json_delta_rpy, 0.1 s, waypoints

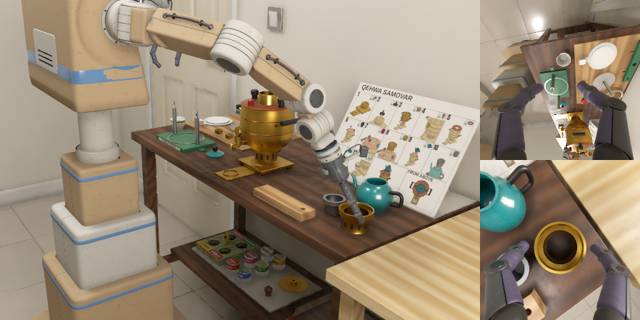R 390 -681 834, 38 -28 -88, -59 -81 0, 102, tips 0 -60 146, 0 59 147. L 428 338 1030, -2 -25 -97, 99 -12 1, 56, tips 0 37 146, 0 -36 147. Base. Camera -538 -1492 1392, 55 76 -34, 82 -58 1

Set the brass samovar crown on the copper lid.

{"right": {"position": {"x": 0.0, "y": 0.6, "z": -2.3}, "rotation": {"roll": 0.2, "pitch": 0.1, "yaw": 0.8}, "thumb": {"thumb_x": 0.0, "thumb_y": -0.4, "thumb_z": -0.2}, "index": {"index_x": 0.0, "index_y": -0.5, "index_z": -0.2}}, "left": {"position": {"x": -0.1, "y": 0.3, "z": 0.1}, "rotation": {"roll": 0.1, "pitch": 0.2, "yaw": -0.3}, "thumb": {"thumb_x": 0.0, "thumb_y": 0.2, "thumb_z": 0.0}, "index": {"index_x": 0.0, "index_y": 0.3, "index_z": 0.0}}}
